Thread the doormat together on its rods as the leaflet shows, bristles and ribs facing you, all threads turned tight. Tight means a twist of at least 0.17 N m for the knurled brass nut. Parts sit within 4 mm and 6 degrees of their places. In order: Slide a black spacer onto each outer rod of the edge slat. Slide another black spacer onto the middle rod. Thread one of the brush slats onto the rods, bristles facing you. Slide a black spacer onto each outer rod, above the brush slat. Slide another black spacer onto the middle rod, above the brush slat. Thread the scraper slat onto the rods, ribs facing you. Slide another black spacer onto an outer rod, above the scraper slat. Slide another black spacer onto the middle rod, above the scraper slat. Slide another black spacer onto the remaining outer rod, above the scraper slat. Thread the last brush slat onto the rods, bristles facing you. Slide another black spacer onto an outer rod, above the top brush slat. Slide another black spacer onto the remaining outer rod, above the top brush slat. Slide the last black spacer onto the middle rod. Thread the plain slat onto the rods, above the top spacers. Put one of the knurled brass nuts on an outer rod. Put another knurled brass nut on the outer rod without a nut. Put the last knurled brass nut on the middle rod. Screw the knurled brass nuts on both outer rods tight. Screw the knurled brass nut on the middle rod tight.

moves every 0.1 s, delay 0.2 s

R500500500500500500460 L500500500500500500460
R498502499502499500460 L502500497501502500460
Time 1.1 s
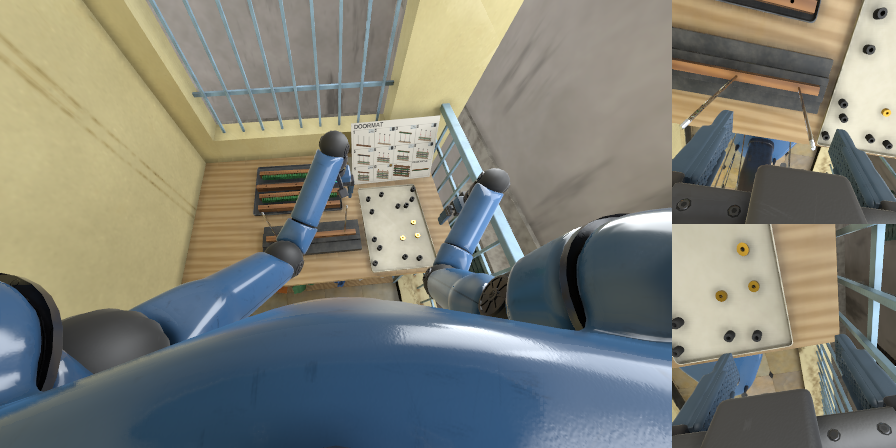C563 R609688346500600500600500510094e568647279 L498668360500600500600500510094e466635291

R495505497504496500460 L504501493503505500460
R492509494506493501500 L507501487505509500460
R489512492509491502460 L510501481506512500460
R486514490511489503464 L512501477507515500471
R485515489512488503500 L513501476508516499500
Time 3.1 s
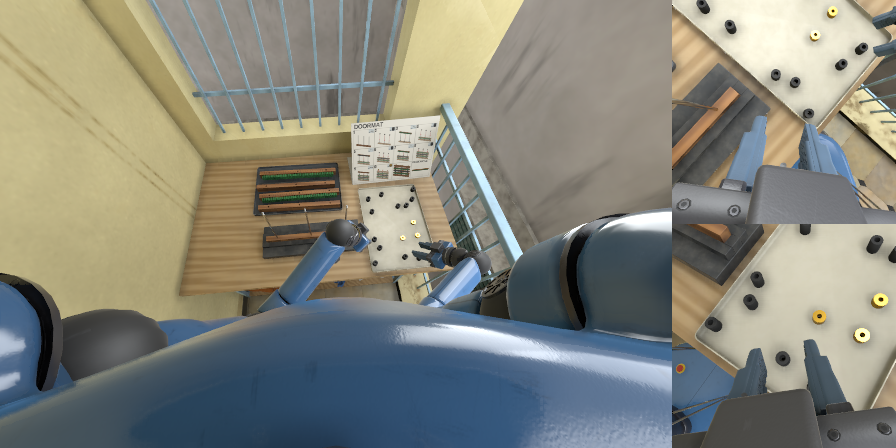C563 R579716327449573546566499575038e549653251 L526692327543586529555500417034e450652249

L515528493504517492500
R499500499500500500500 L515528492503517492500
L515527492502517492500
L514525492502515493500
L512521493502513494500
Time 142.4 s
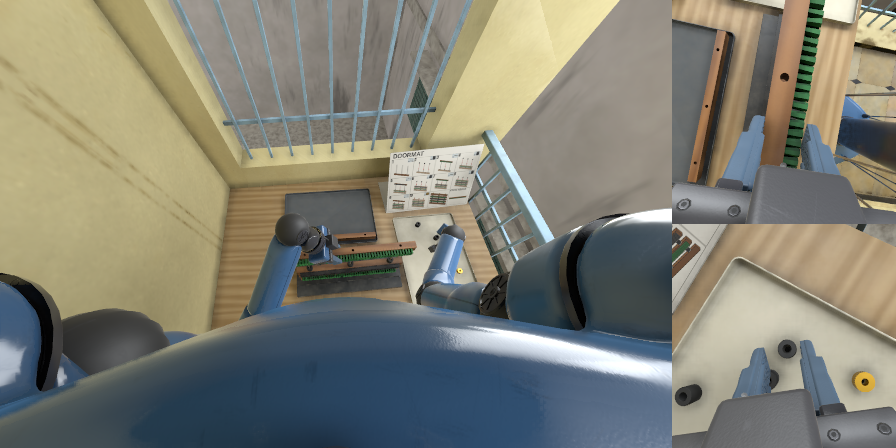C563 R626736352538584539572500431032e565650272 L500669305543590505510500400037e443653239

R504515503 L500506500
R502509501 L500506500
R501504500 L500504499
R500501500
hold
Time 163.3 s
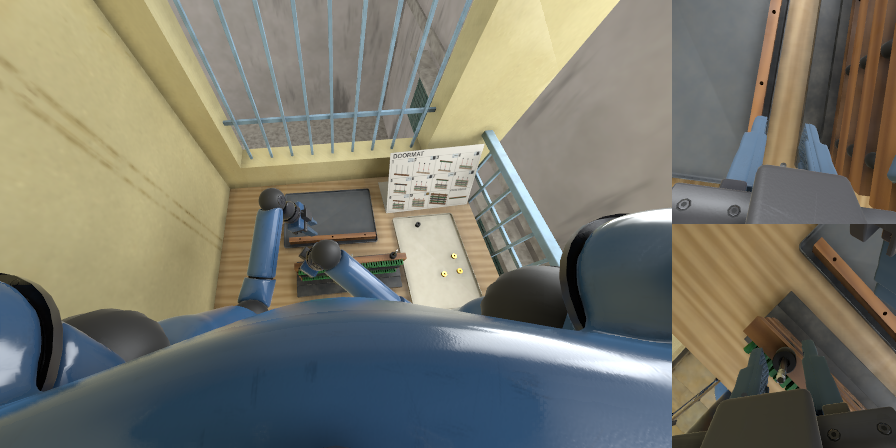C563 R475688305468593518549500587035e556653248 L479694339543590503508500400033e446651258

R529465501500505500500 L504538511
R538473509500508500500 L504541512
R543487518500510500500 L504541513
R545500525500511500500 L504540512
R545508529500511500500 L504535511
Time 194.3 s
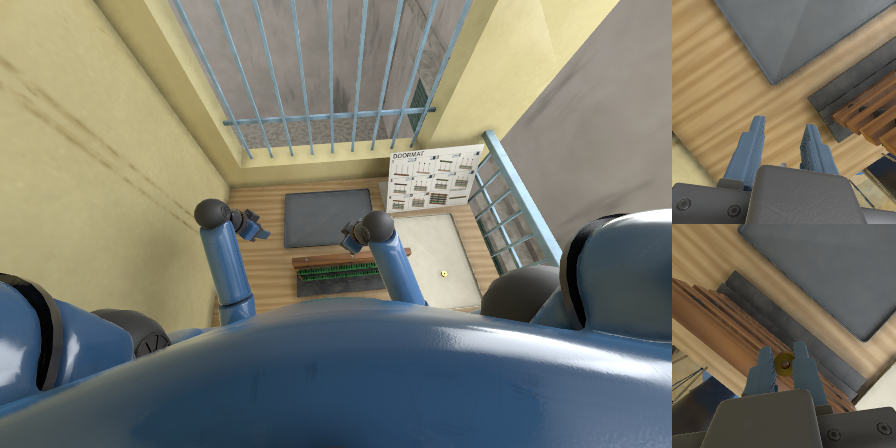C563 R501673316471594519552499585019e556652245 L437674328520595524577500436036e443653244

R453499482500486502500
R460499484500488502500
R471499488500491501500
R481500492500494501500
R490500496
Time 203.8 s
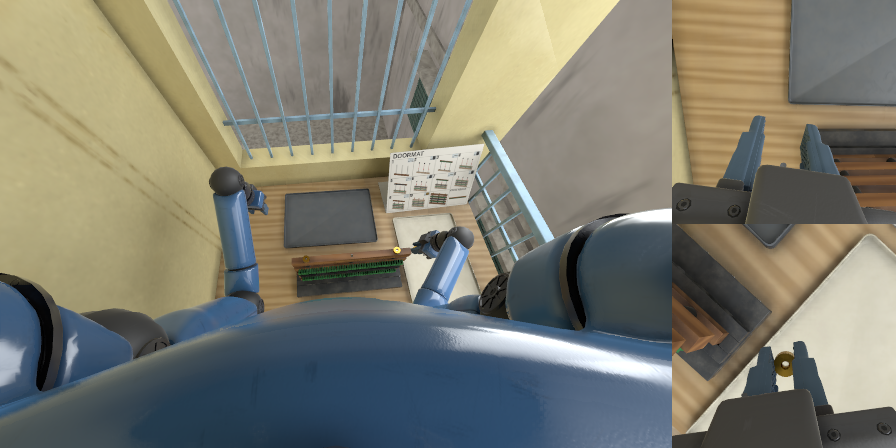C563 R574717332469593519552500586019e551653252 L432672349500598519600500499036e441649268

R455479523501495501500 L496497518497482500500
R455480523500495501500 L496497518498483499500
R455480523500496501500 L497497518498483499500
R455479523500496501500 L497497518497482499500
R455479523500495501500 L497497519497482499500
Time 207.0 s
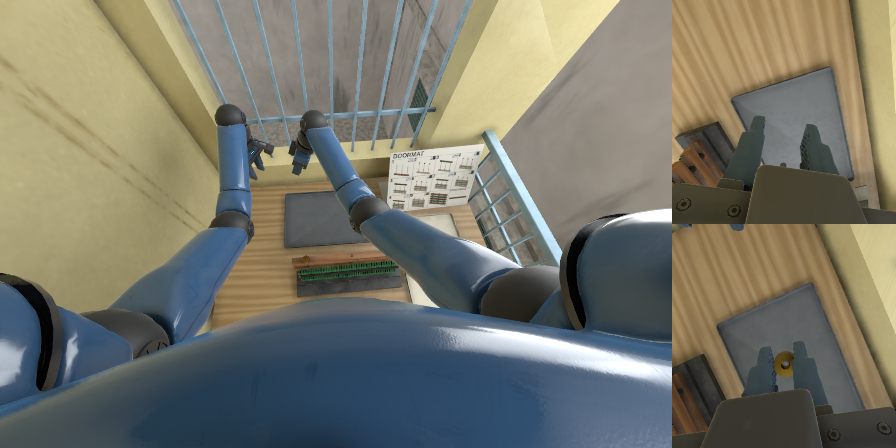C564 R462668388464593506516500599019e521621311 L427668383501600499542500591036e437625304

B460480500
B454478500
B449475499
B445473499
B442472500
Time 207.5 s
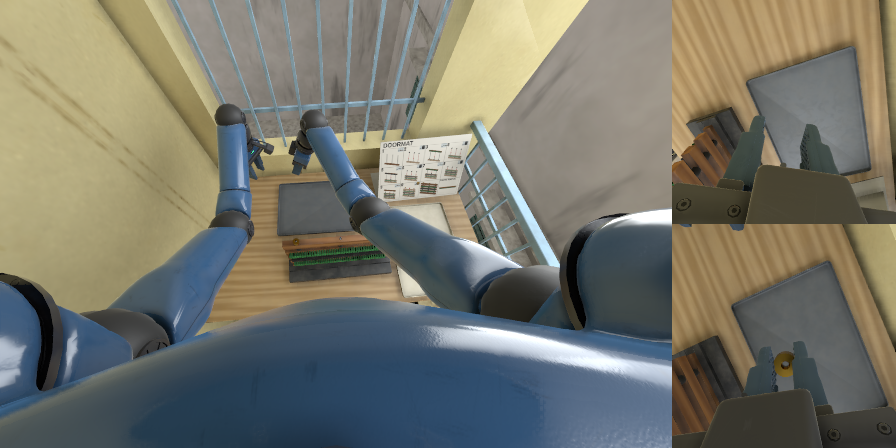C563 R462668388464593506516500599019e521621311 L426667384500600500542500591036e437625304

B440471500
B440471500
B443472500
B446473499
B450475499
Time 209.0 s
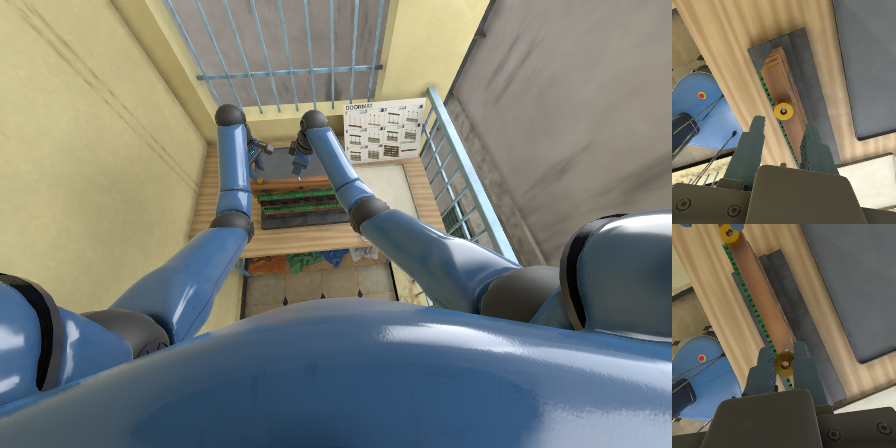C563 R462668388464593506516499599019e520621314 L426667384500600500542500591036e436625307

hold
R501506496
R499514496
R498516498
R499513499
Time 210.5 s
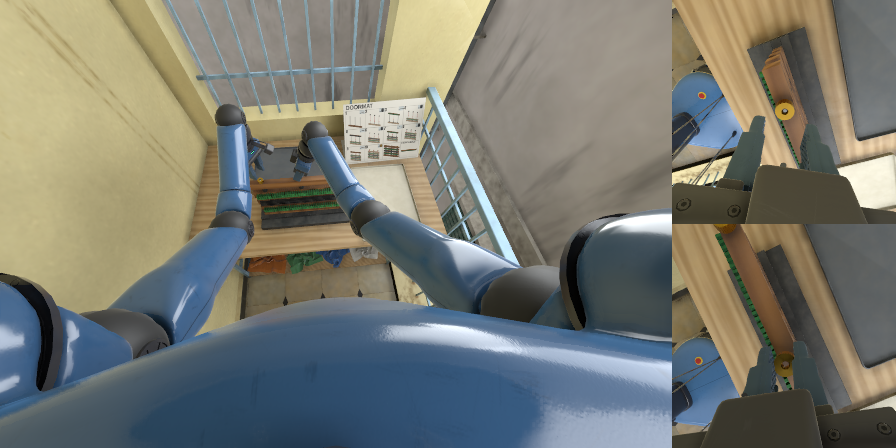C563 R461676388463593507516499599019e520622313 L426667384500600500542500591036e435625307

R500504499
R500499499
R500494500
R500490500
R500492499
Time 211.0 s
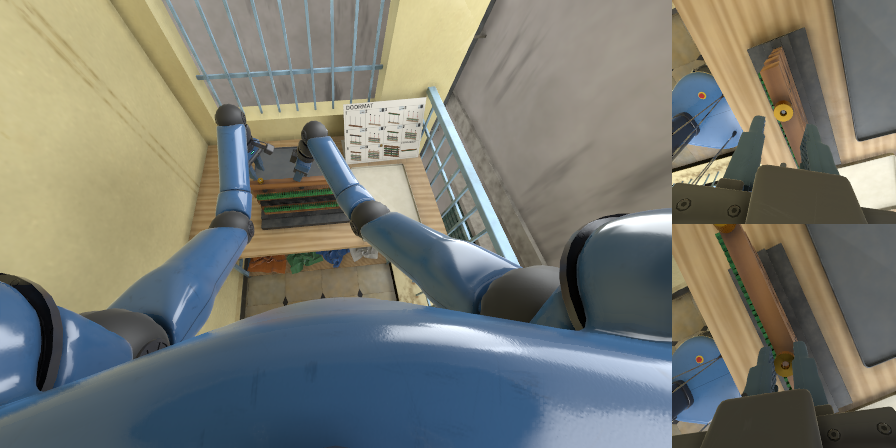C563 R462675387464593506516500599019e520622312 L426667384500600500542500591036e436625306

hold
hold
hold
R499503501
R499506502
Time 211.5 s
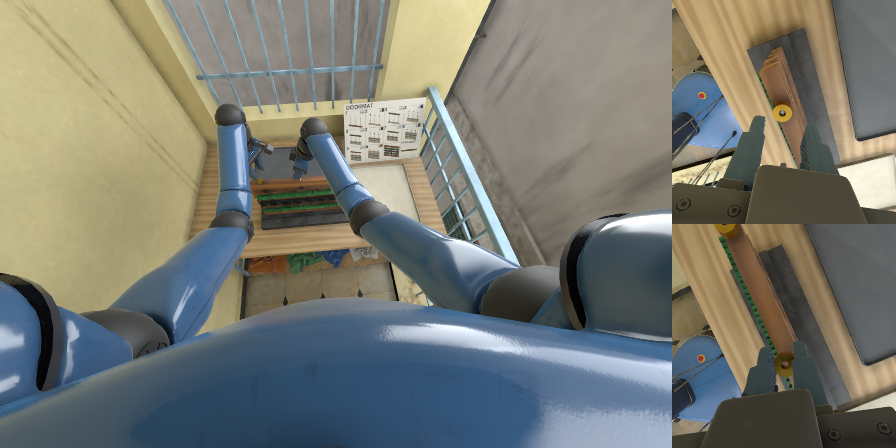C563 R462673387464593506516500599019e520622313 L426667384500600500542500591036e436625307

R500507501
R500506500
R500508499
R500508499
hold
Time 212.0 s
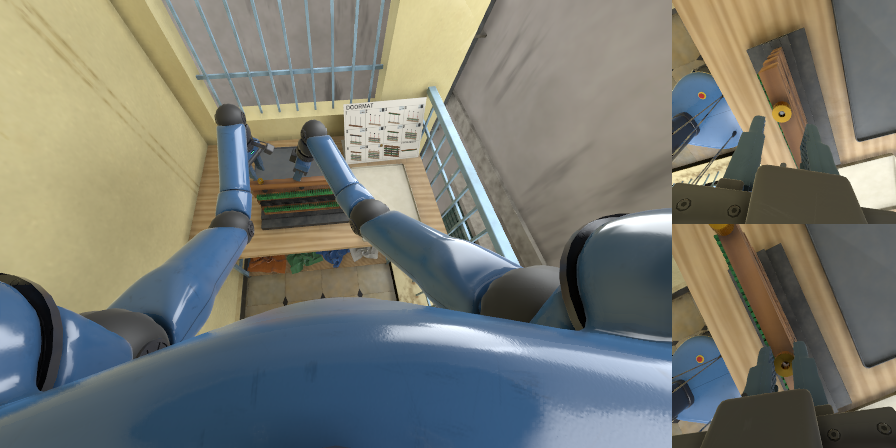C564 R461676387464593506516500599019e520622313 L426667384500600500542500591036e436625306

R500501500
hold
hold
R500501499500500500516
hold
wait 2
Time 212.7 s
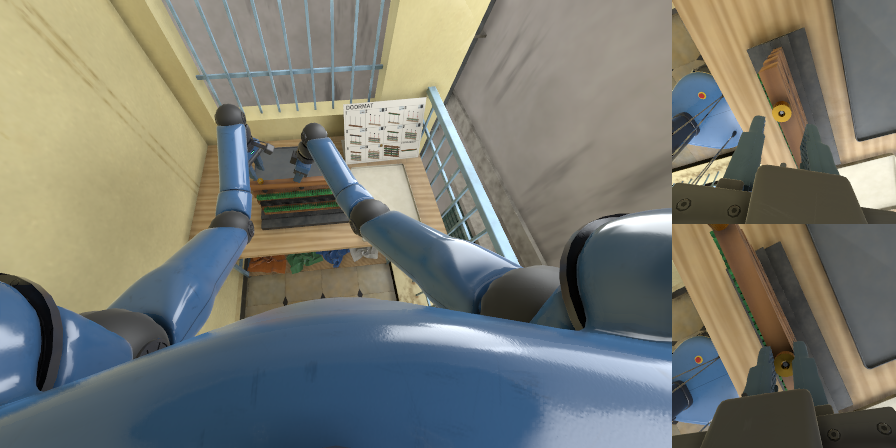C563 R461678387464593506516499599019e520622313 L426667384500600500542500591036e436625306

hold
hold
hold
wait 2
R503491500
R508483499
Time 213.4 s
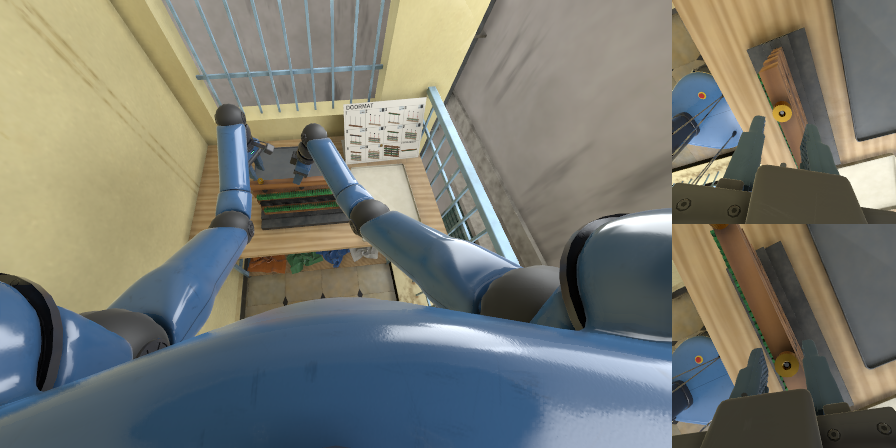C563 R461678387464593506516500599035e520622313 L426667384500600500542500591036e436625306

R517478499499500498500
R526477500499500495500
R536485502498500491500
R544496504498500488500
R547502505498500486500
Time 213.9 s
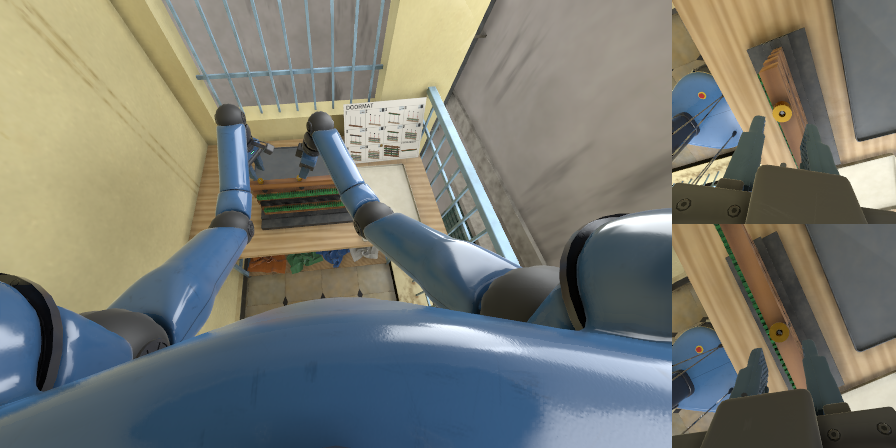C563 R473668387471596505516500599035e523624313 L426667384500600500542500591036e436625306

R547507505497500485500
R542508505497500487500
R535507504498500489500
R525505503499500491500
R516504502499500494500
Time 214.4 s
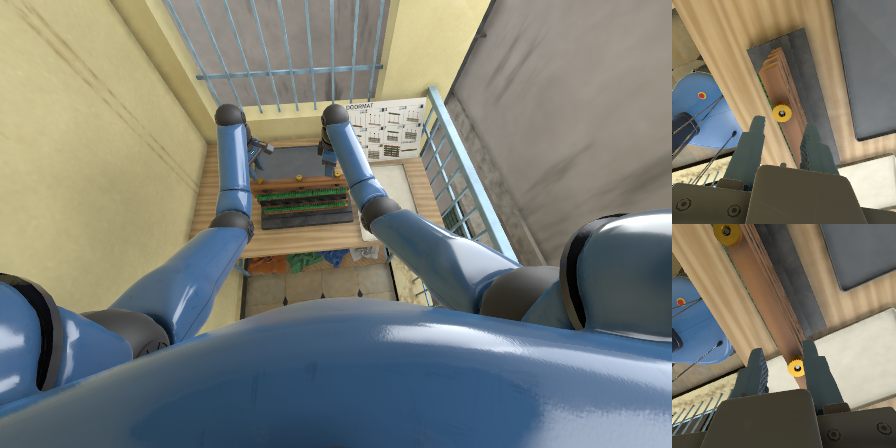C564 R496671390494600501516500599035e527623315 L426667384500600500542500591036e436625306

R508501501
R502500500500500499500
hold
hold
R500509500 L500509498500500500497
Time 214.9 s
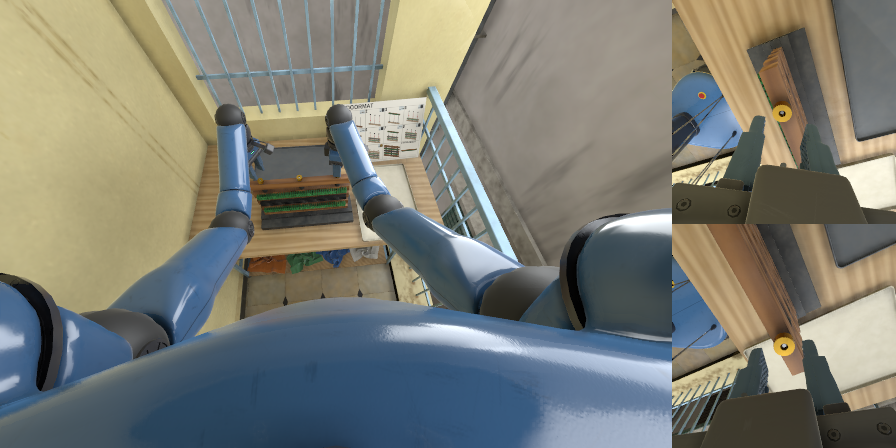C563 R501672391500600500516500599035e528622316 L426667384500600500542500591036e436625306

R500518500 L499518497
R500517499 L499521497
R499511500 L500519498
L500515499501500500500
R500501500 L500511500
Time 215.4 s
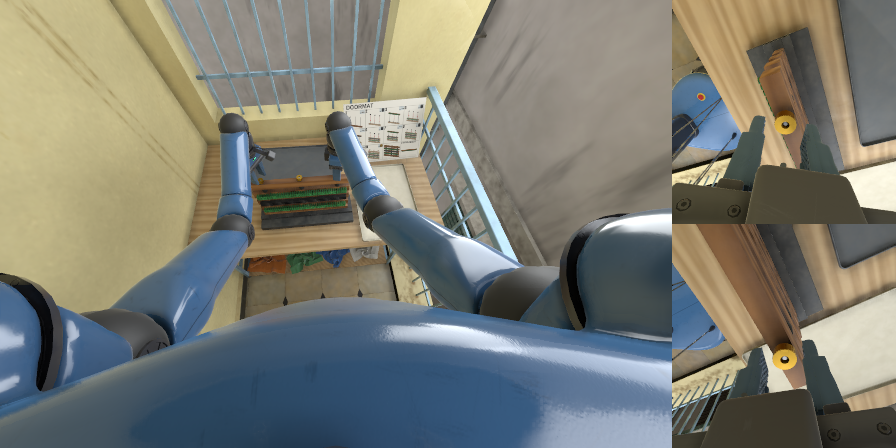C563 R500679391500600500516500599035e528622316 L426675383500600499542500591033e436627304

L500505499
L500501499
hold
R500499499500500500479 L500500500500500500481
hold
hold
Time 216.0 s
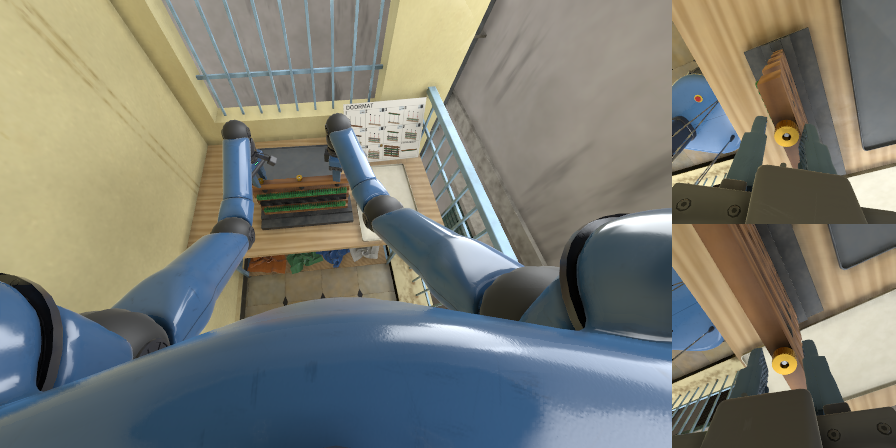C563 R500679391500600500516500599035e528622316 L426679383500600500541500591033e436628304

hold
hold
hold
R500500501500504500500 L500499499500504500500
R500500501500522500493 L500499499500522500493
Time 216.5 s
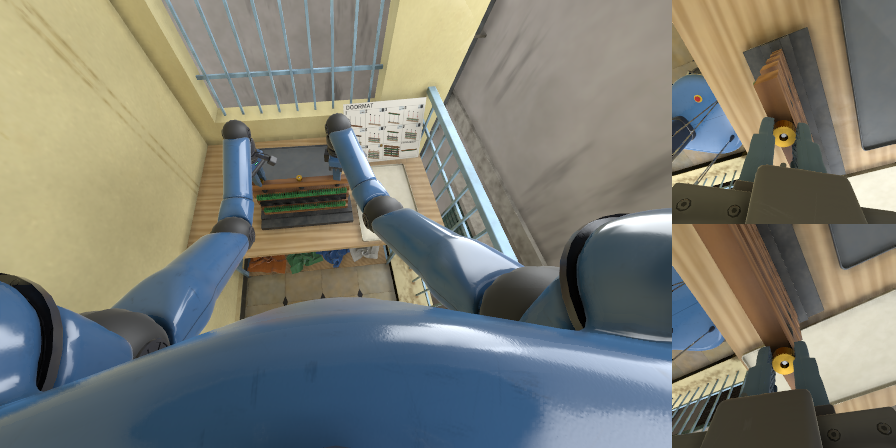C563 R500679391500600500516500599021e528623316 L426679383500600500542499591020e436628304

R500500500500541500500 L500499499500541501504
R500500500500551500500 L500499499500550500500
R500500500500553500500 L500499499499552500500
R500500500500552500500 L500499499499551500500
R500499500500552499500 L500499499500551500500
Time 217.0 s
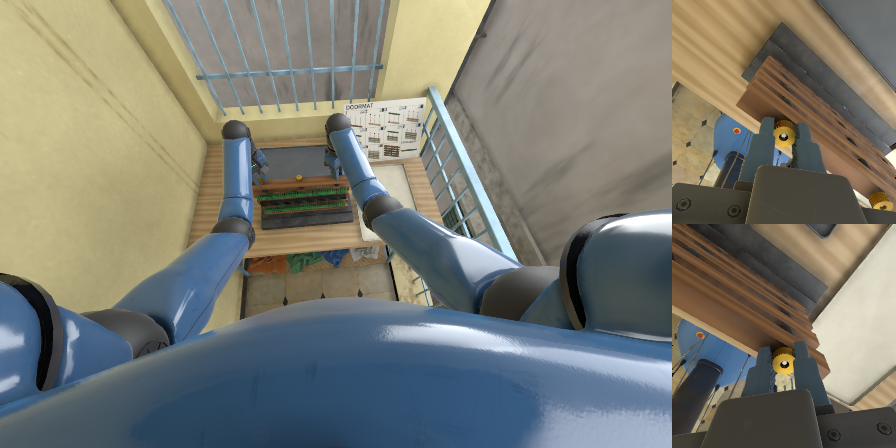C563 R500679391500600500577500563021e528622316 L426679383500600500591500541020e436627304

R500499500500552499500 L500499499500551500500
R500499500500551500500 L501499499500551500500
R500499499501551500500 L501499499500552500500
R500499499501552500500 L501499499500552500500
R500499500500552500500 L501499499500552500500
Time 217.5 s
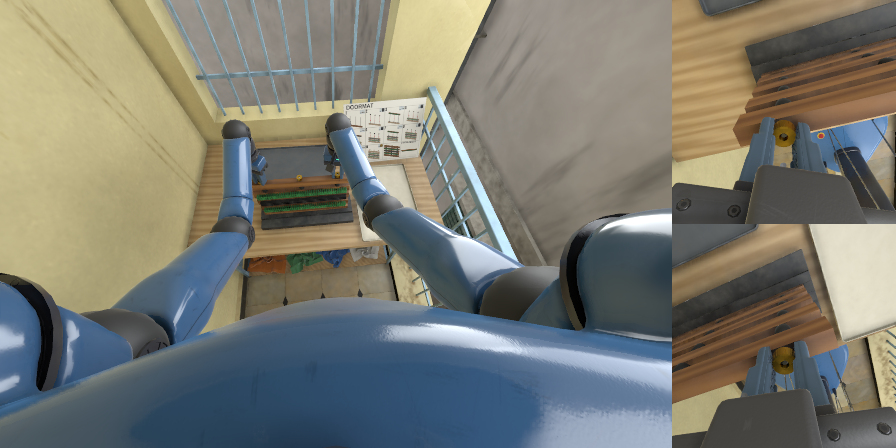C564 R501679391500600500596500470021e528622316 L426679383500600500585500447020e436627304

R500499500500552500500 L501499499500551500500
R500499500500552500500 L501499499500551500500
R500499500500552500500 L501499499500552500500
R500499500500552500500 L502499498500552500500
R500499500500552500500 L502499498500552500500
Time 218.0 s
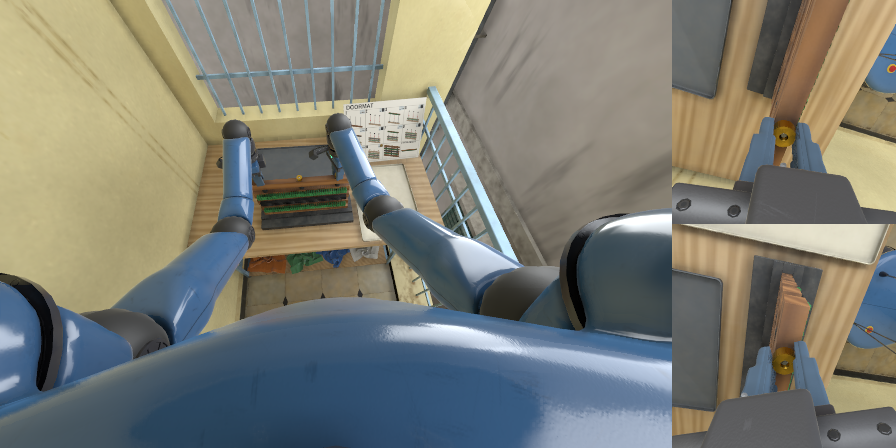C564 R501680391500600500537500407021e528622316 L426679383500600500513500401020e436627304

R500499500500552500500 L501499498499551500500
R500499500500552500500 L501499498499551500500
R500499500500552500500 L501499498500552500500
R500499500500549500500 L501499498500548500500
R500499500500530500500 L500499498499530500500
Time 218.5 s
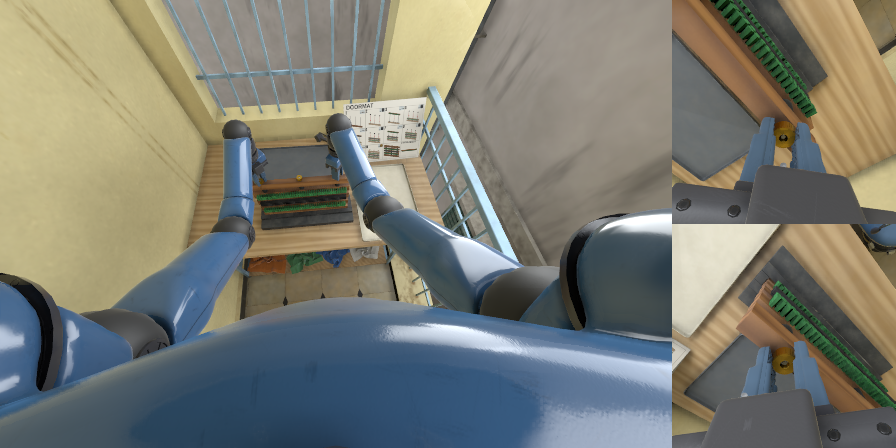C564 R501680391500600500434499424021e528623315 L426679383500600500419500442020e436628303

R500499500500510500500
hold
hold
R500499500500500500510 L501499498500500500511
hold
hold
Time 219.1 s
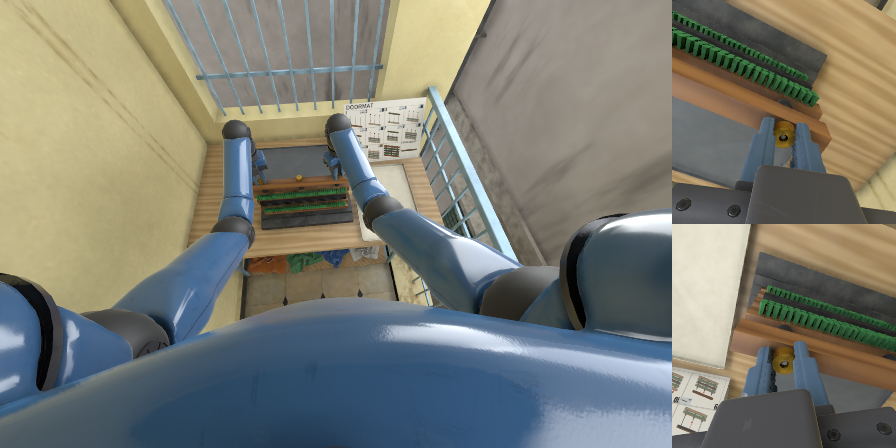C564 R500680391500600500417499445021e528623315 L426679383500600500406500466020e436628303

hold
L500499499
hold
R500500500500487500500 L499499500500487500500
R500500500500465500500 L500499500500465500500
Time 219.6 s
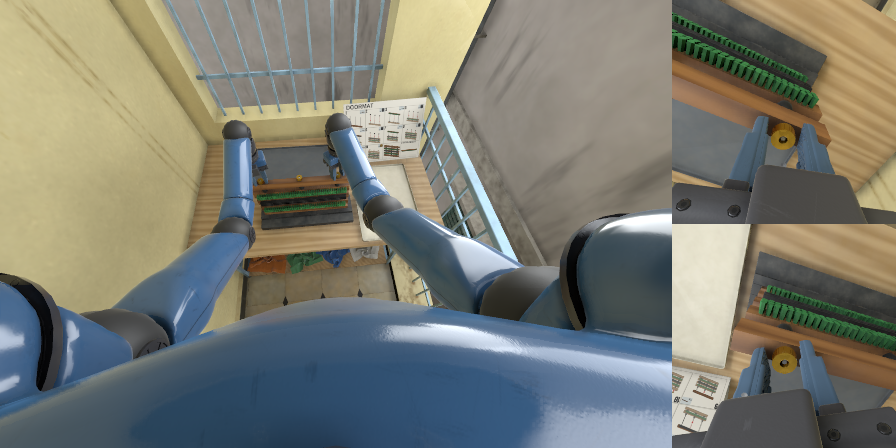C563 R500679391500600500417499445031e528622316 L426679383500600500406500466031e436628304

R500500500500451500500 L500500500500450500500
R500500499500446500500 L500500500500446500500
R500499499501446500500 L500499500500446500500
R500499499500446500500 L500499499500446500500
R500500500500445500500 L500500499500445500500
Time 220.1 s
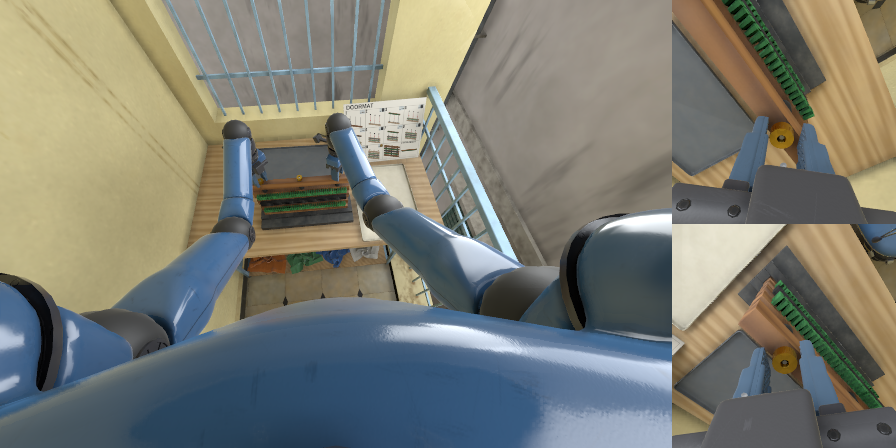C563 R500679391500600500478500403031e528622316 L426679383500600500456500410031e436628304

R500499500500445500500 L500500500500445500500
R501500499500446500500 L500500500500446500500
R500500500500446500500 L500499500500446500500
R500500500500445500500 L501499499500445500500
R500499500500445500500 L501499500500445500500
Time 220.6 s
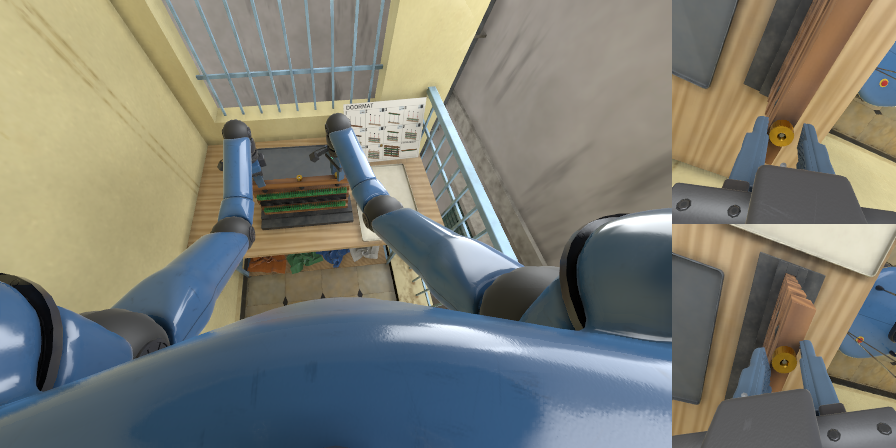C563 R500680391500600500572500431031e528622316 L426679383500600500555500416031e436628304

R500499499500446500500 L500500500500446500500
R500499500500446500500 L500500500500446500500
R500500500500445500500 L500500499500445499500
R500500500500445500500 L500500499500445500500
R500500499500446500500 L500500500500446500500
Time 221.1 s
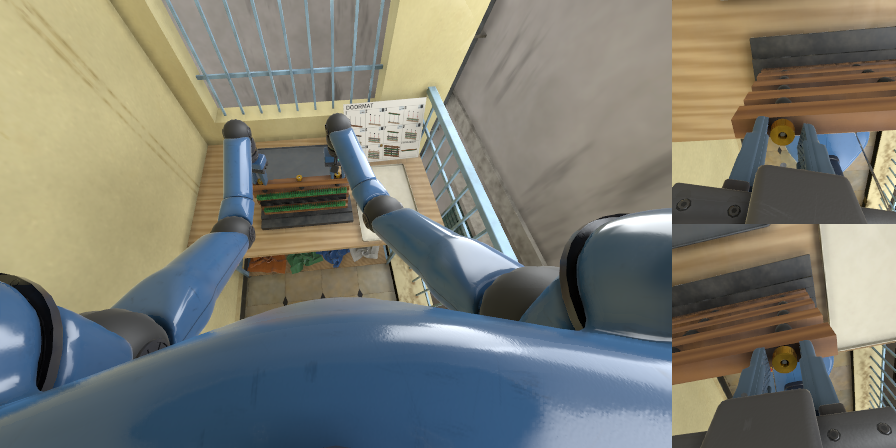C563 R500679391500600500596500528031e528622316 L426679383500600500600500505031e436627304

R500499499500446500500 L500499500500446500500
R500499500500445500500 L500499500500445500500
R500499500500446500500 L500499500500446500500
R500500500500446500500 L500500500501446500500
R500500500500445500500 L500500499501445500500
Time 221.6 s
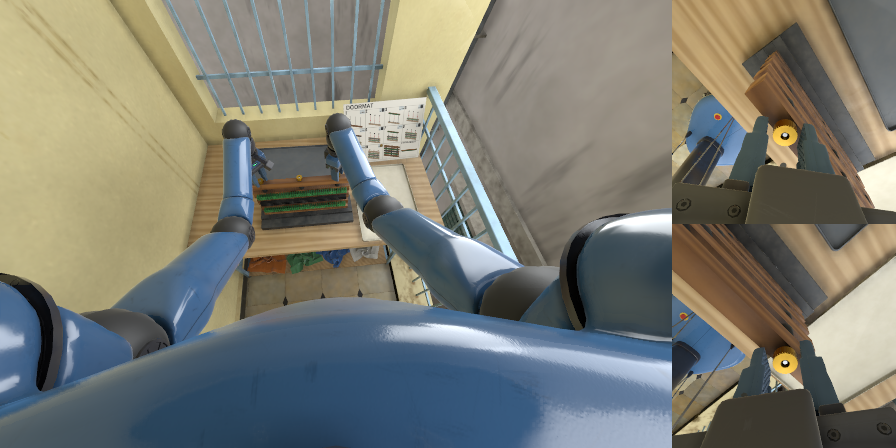C563 R500679391500600500525500597031e528622316 L426678383500600500546500589031e436627304

R500500500501445500500 L500500499500445500500
R500499499501446500500 L500499500500446500500
R500500499500446500500 L500499500500446500500
R500499500500445500500 L500500499500445500500
R501499500500446500500 L500500500500446500500
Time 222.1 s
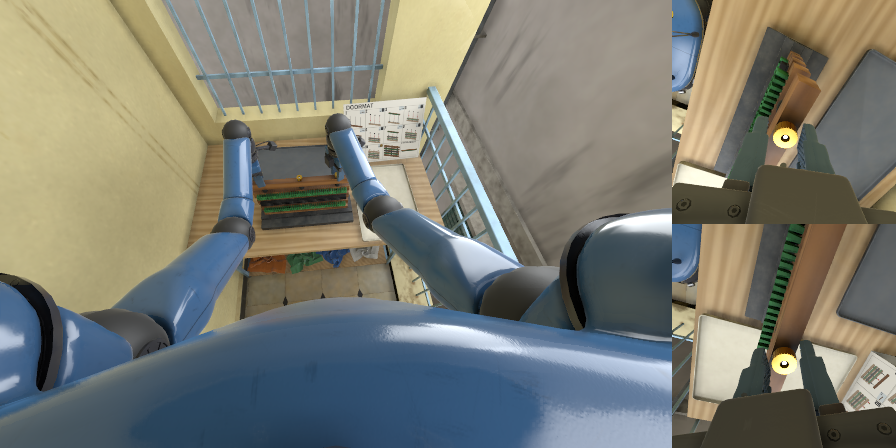C563 R500679391500600500437500578031e528623316 L426679383500600500456500590031e436628304

R501500500500446500500 L500500500500446500500
R500500500500458500500 L500499500500458500500
R500499500500480500500 L500499499500480500500
hold
R500500499
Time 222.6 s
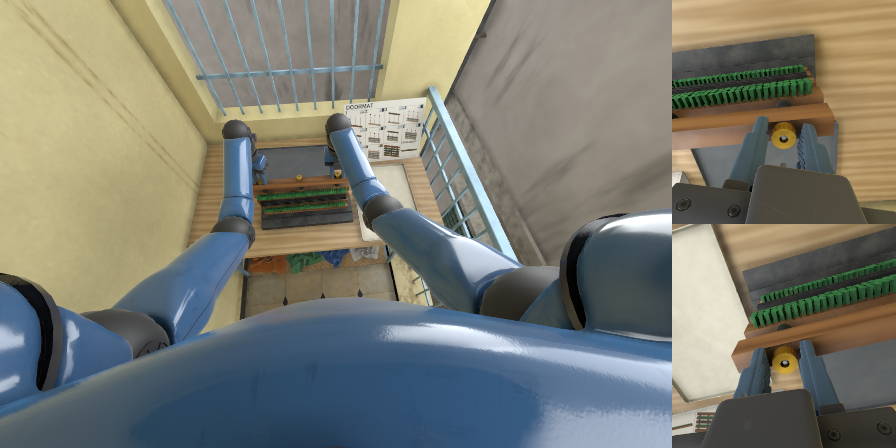C563 R500679391500600500401500489031e528622316 L426678383500600500401500512031e436627304

R500500499500500500483 L500500500500500500483
hold
hold
hold
hold
hold
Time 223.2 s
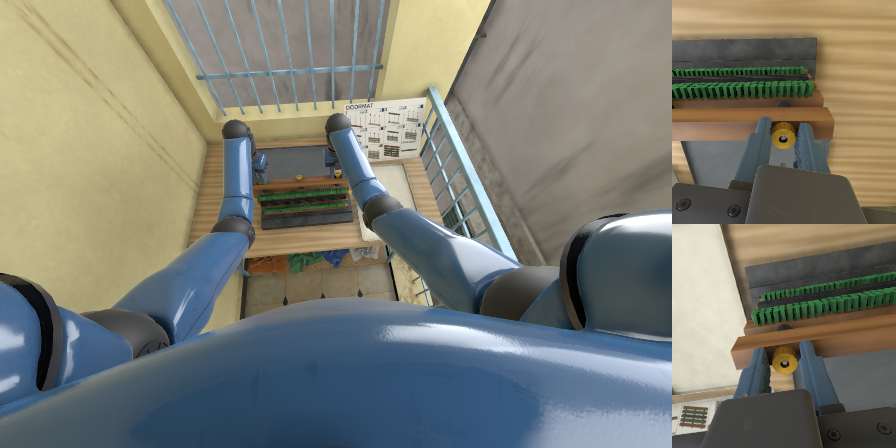C563 R500679391500600500401500487021e528622316 L426679383500600500401500510021e436627304

R500500500500513500500 L501499499500513500500
R500500500500535500500 L501499499500535500500
R500499500501549500500 L501499500500549500500
R500499500501554500500 L501499500500554500500
R500499500500555500500 L501499499500555500500
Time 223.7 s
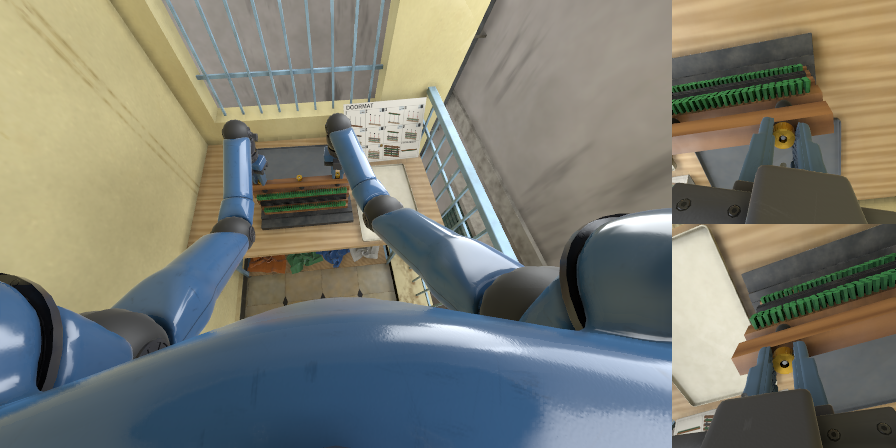C563 R501679391500600500402500522020e528623316 L426679383500600500410500543021e436628304

R500499500500555500500 L502499499500556500500
R500499500500554500500 L502499499500555500500
R500499500500554500500 L502499499500555500500
R500499500500554500500 L502499498500555500500
R500499500500555500500 L502499498499556500500
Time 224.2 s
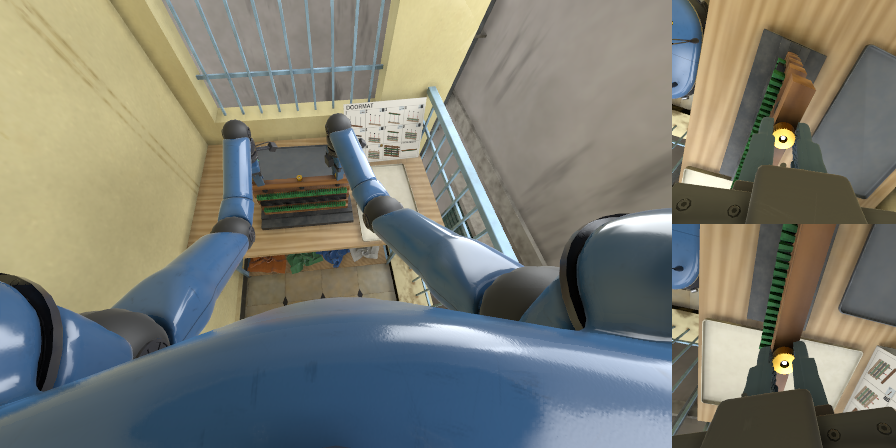C564 R501679391500600500469500595020e528623315 L426679383500600501491499600021e436628304

R500499500500555500500 L502499498499556500500
R500499500500554500500 L502499498499555500500
R500499500500554500500 L502499498499555500500
R500499500500555500500 L502499497499555500500
R500499501500555500500 L502499497499555500500
